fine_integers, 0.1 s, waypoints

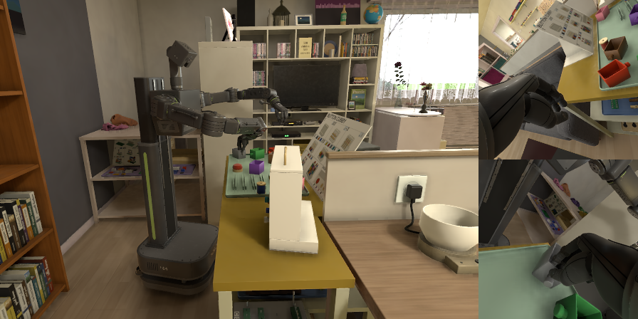R 397 22 831, -17 15 -97, -73 65 23, 0, tips 13 34 104, 20 45 105, 5 45 105, -8 34 53, -17 33 48. L 582 279 952, 11 -9 -99, -76 64 -14, 6, tips 12 -31 104, 20 -48 105, 5 -49 105, -8 -34 55, -18 -33 50. Base. Camera 752 -1413 1200, -24 93 -27, 97 24 -2
39710,2222,83116,12446,-27685,-3179,0,1319,3391,10394,1964,4514,10526,516,4495,10514,-827,3383,5267,-1745,3277,4776,58242,27904,95190,-12977,27901,-1916,552,1209,-3051,10429,2025,-4837,10513,495,-4888,10499,-792,-3392,5509,-1778,-3297,5030,0,0,0

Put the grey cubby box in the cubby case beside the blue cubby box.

39220,1397,85150,12338,-27620,-3143,0,1372,4542,9943,1858,3967,10326,470,3852,10188,-830,3387,5108,-1736,3313,4518,58242,27946,95175,-12976,27897,-1902,519,1208,-3034,10433,2024,-4845,10514,494,-4896,10500,-792,-3393,5520,-1765,-3297,5035,1,25,-3
